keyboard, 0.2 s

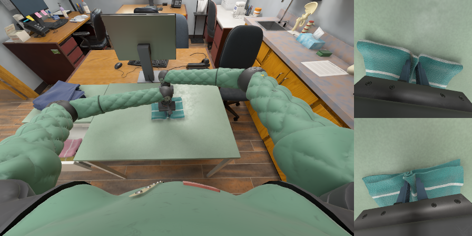R -80 694 673, 0 100 0, 100 0 9, 17. L -66 694 515, 0 100 1, -100 0 -9, 15. Base. Head 0 54. Camera 1514, 0 82 57, 100 0 0

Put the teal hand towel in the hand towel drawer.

R> x10 L> x10
